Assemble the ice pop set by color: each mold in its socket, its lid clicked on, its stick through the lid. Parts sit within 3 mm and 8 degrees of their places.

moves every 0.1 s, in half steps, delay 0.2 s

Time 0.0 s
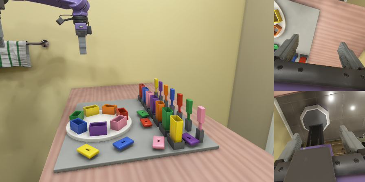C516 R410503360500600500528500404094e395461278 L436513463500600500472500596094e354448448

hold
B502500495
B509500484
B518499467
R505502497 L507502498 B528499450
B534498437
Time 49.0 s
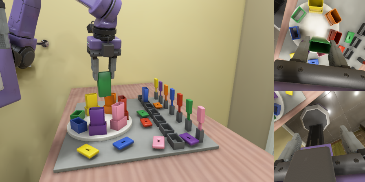C516 R432503325500600500485500401094e384461258 L468530395485596523583500556045e410444421

L417522515501424502500e449482505
L422528514499424502500e467488537
L428538514499424502500e489494570
L437546510499428502500e504502586
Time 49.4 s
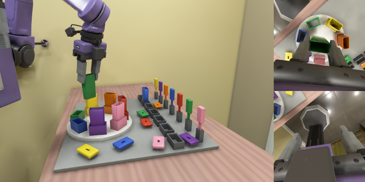C516 R432503325500600500485500401094e384461258 L454533397476596514550500586045e401441422

L452554508499440502500e512506561
L470554504500456500500e514506526
L485538502500474500500
L494520498
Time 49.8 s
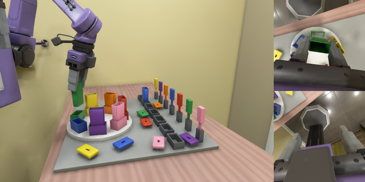C516 R432503326500600500485500401094e384461258 L445542399472596504515500599045e402441433

hold
hold
hold
L500506500
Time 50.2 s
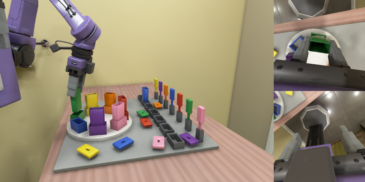C516 R432503325500600500485500401094e384461258 L444544399472596503510500600045e403441433

L500516500
L498528499
L500536500
L500540500
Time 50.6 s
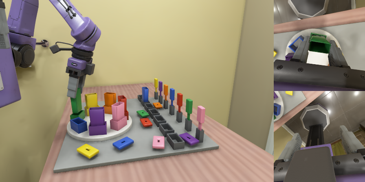C516 R432503325500600500485500401094e384461258 L444547399472596503510500600045e404442433

L500538500
L500532500
L500522500501500498500
L500512500
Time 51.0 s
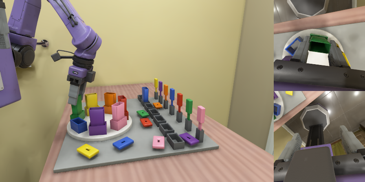C516 R432503325500600500485500401094e384461258 L444554399472596503510500600045e408443431

hold
hold
hold
L500500500500500500510
hold
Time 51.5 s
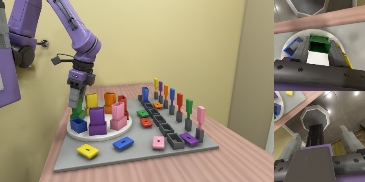C516 R432503325500600500485500401094e384461258 L444555399473596503510500600045e409444430

hold
hold
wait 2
L500480500
L502458501
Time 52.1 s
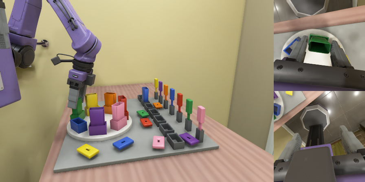C516 R432503325500600500485500401094e384461258 L444555399473596503510500600055e409444430

L507428506
L517414515500498500500e463490538
L544428535500494500500e487500542
L572456555501490498500e516510540
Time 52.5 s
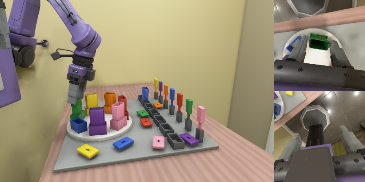C516 R432503325500600500485500401094e384461258 L445547399473596503510500600055e403442433

L594486573501488498500e538518527
L603502580501486498500
L605508580501486498500
L603510580501486496500
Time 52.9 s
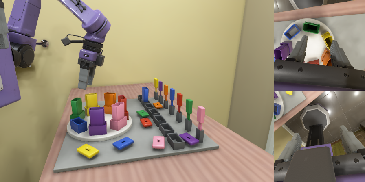C516 R432503325500600500485500401094e384461257 L457539408474597501504500600055e407444439

L603510580501486496500
L602512582501486496500
L603512580501486496500
L603512580501486496500
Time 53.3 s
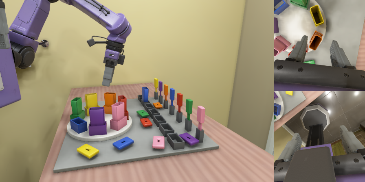C516 R432503325500600500485500401094e384461258 L474540422475597499496500600055e417450442

L603512580502486494500
L603512580502486494500
L599514577502486494500
L595518571501486496500
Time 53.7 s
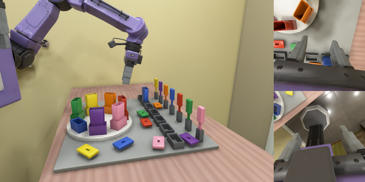C516 R432503325500600500485500401094e384461257 L492542435477597497487500599055e428458445

L575526558501490496500
L555530542501494496500
L529524522
L512512509501498498500
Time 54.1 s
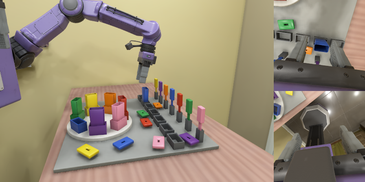C516 R432503325500600500485500401094e384461258 L507545447479598496480500598055e438470446

hold
L501500498
hold
L502504501
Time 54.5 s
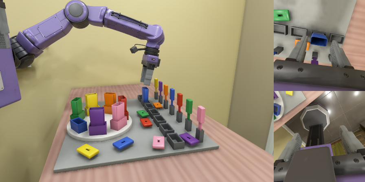C516 R432503325500600500485500401094e384461258 L509547449480598495479500598055e439472446

L502522501
L500542500
L498554499
L500554500
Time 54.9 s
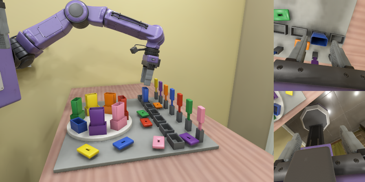C516 R432503325500600500485500401094e384461258 L509549449480598496479500598055e440473446

L500538500
L500522500
hold
hold
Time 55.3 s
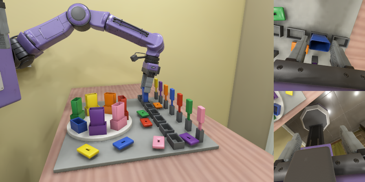C516 R432503325500600500485500401094e384461258 L509558449480598496479500598055e442476446

L500500500
L500500500500500500493
hold
L500500500500500500493
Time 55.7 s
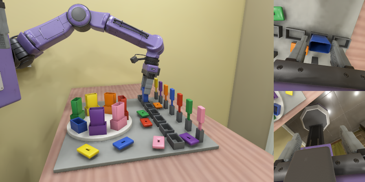C516 R432503325500600500485500401094e384461258 L509558449480598496479500598048e442476446

hold
L500500500500500500493
hold
hold
L500500500500500500504
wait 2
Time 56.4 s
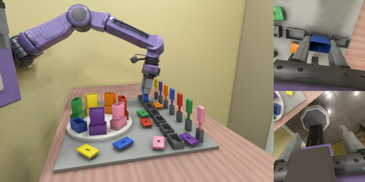C516 R432503325500600500485500401094e384461258 L509558449480598496479500598045e442476446

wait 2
L500478500
L498452499
L499416498500498500500
L492394492500496500500
L476386473500490500500e461444500
L455396451500484500500
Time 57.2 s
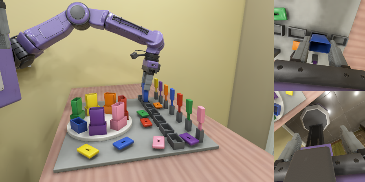C516 R432503325500600500485500401094e384461258 L509549449480598495479500598045e439472446

L436418424499478502500
L421442408499476502500
L413464400499476502500
L408478396499476502500
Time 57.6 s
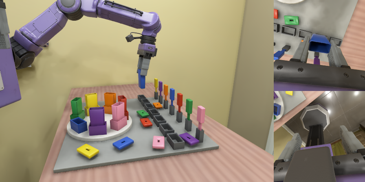C516 R432503326500600500485500401094e384461258 L502533440481598494469500595045e429459444

L408490396499476502500
L409496394498476501500
L409502394498476499500
L407506394498476499500
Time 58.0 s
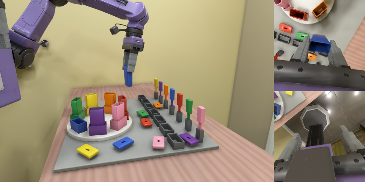C516 R432503325500600500485500401094e384461258 L487529423482598491456500590045e416448437

L407510394499476502500
L409512394499476502500
L411518395499476502500e455484492
L412528397499476502500e474494526
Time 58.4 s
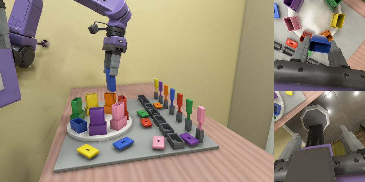C516 R432503325500600500485500401094e384461258 L471529405484598489444500583045e404442430

L416544405498478501500e492498529
L428556416498478499500e498500499
L448564440498484499500e506500477
L469562461498488499500
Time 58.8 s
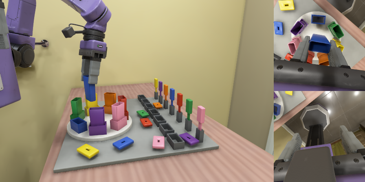C516 R432503325500600500485500401094e384461258 L456535388485598486433500574045e401441431

L486544482
L496524493
hold
hold
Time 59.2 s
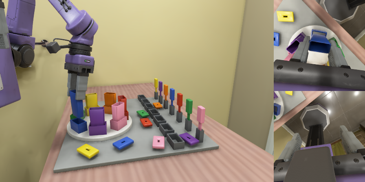C516 R432503325500600500485500401094e384461258 L451544381486598485428501570045e403441428

hold
hold
hold
L499508502
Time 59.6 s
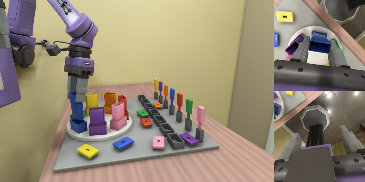C516 R432503325500600500485500401094e384461258 L451544381486598485428501570045e403441428

L499516502502500501500
L498528501
L501536498
L501540498
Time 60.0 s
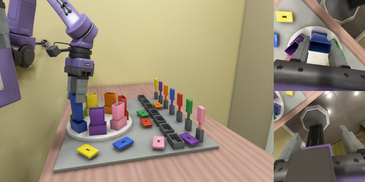C516 R432503325500600500485500401094e384461258 L451546381486598485428500570045e404442427

L500538500
L499530502
L499522502
L500512500
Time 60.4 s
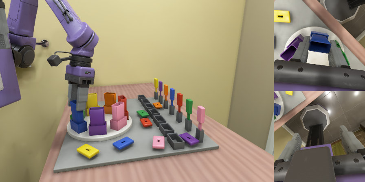C516 R432503325500600500485500401094e384461258 L451553381486598486428500570045e408443425

hold
hold
L500500500500498500510
hold
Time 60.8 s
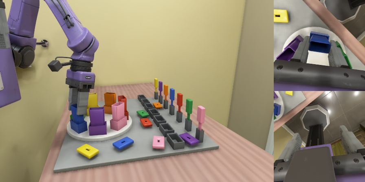C516 R432503325500600500485500401094e384461258 L451555381486598486428500570045e409444424

hold
hold
hold
hold
hold
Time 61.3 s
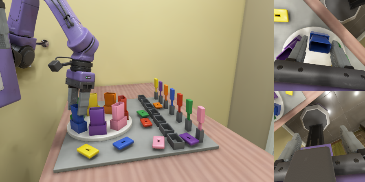C516 R432503325500600500485500401094e384461258 L451555381486598485428500569055e409444424

hold
L498480499
L500456500500502500500
L504424499500504500500
L514410495501508498500
L541420488503520497500
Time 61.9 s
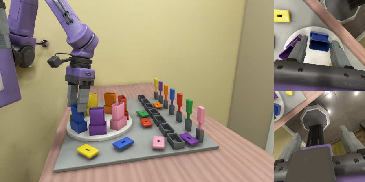C516 R432503325500600500485500401094e384461257 L451549381486598485428500570055e405442426

L570448480506532493511
L597482472508540492500
L608506469509542490500
L608522467507542489500
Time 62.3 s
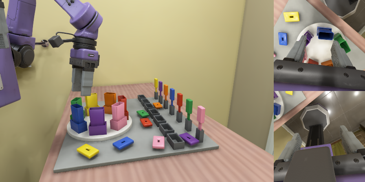C516 R432503325500600500485500401094e384461258 L461538378487599490440500580066e407443425

L606530469505542489500
L606534469503544488500
L605538471504544486500
L606540469504544486500
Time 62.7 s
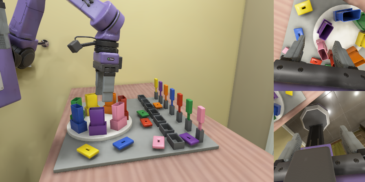C516 R432503325500600500485500401094e384461258 L479542373491600497462500592066e421451417

L606540469502542486500
L606540467502542486500
L604544468500542485500
L598552469500542485500
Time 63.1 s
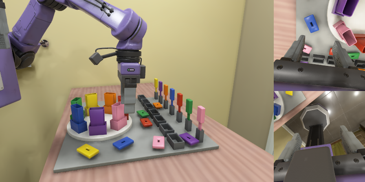C516 R432503325500600500485500401094e384461258 L497548367497600500486500599066e433463411

L588560472500542485500
L568562479499534487500
L545558485498522491500
L522538494
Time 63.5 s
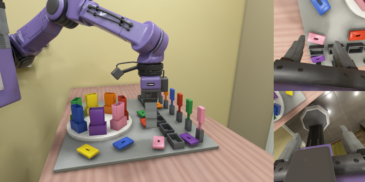C516 R432503325500600500485500401094e384461257 L512558363504600500511500599066e442479406

L509520498499504498500
hold
hold
hold
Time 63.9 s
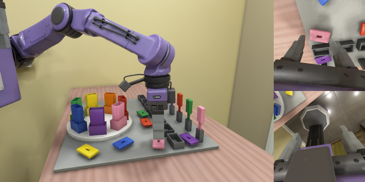C516 R432503325500600500485500401094e384461258 L515562362506600499515500599066e444483405

L500520500501500498500
L500540500
L498556499
L500554500e510528501
L500538500
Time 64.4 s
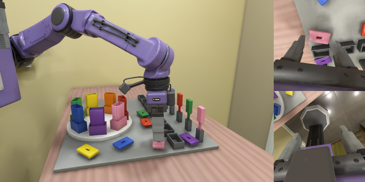C516 R432503325500600500485500401094e384461258 L515567362507600499515500599066e444485404

L500522500
hold
hold
hold
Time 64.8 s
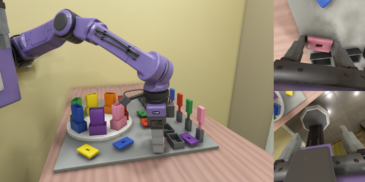C516 R432503325500600500485500401094e384461258 L515573362507600499515500599066e445488405

L500500500500500500477
hold
hold
hold
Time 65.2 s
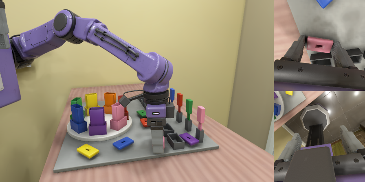C516 R432503325500600500485500401094e384461258 L515573362507600499515500599054e445488405

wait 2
L498480501
L495456503500504500500
L482428514500512500500
L464414525500520500500
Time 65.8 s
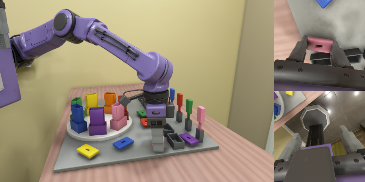C516 R432503325500600500485500401094e384461258 L515570362507600499516500599054e445486405

L442412544500526500500
L425420556499530502500
L413432568501532502500
L408440570501532502500e441412588
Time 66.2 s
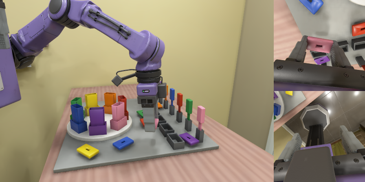C516 R432503325500600500485500401094e384461258 L507556368508600498529500596054e439470413

L406448570501530502500
L412458565501528502500
L425476556501522502500
L443494542501516502500
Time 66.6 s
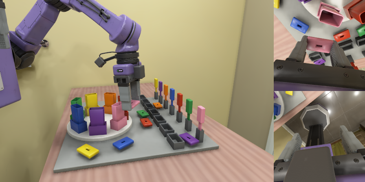C516 R432503325500600500485500401094e384461258 L492547379507600496545500589054e428456428

L466504526
hold
hold
L500500500500500500500
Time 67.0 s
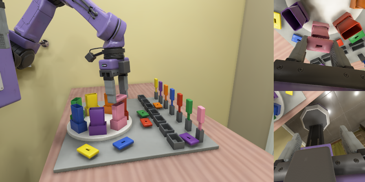C516 R432503325500600500485500401094e384461258 L484546385506600497552500586054e423452434

hold
L500502500
L500508500
L500518500
L500522500
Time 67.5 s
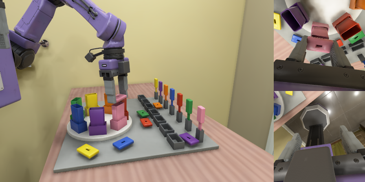C516 R432503325500600500485500401094e384461258 L484547385506600497552500586054e423452434

L499524502501500498500
L500526500
L500530500
L500536500
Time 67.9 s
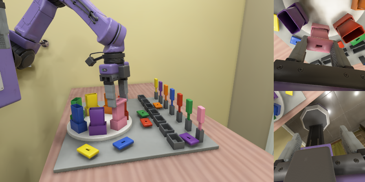C516 R432503325500600500485500401094e384461258 L484550385507600497552500586054e424453433

L500544500
L502546501
hold
hold
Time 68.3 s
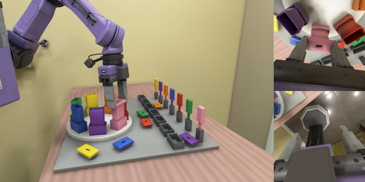C516 R431503326501600500486500401094e384461258 L484550385508600496552499586054e425453432

hold
L502524501
L502506501
L502502501
L502502501499500502510
L500502500500500500506
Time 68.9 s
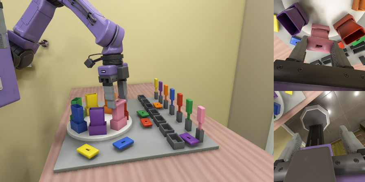C516 R432503325500600500485500401094e384461258 L484550385507600496552499586054e424453432

L500500500
hold
hold
hold
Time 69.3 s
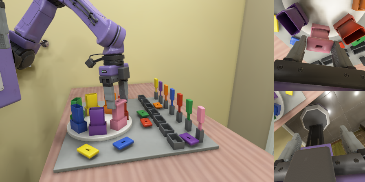C516 R432503325500600500485500401094e384461258 L484551385506600497552500586060e424453432

hold
L500482500e497498512
L500460500499502502500
L503432490503506505500
L502422478508512510500
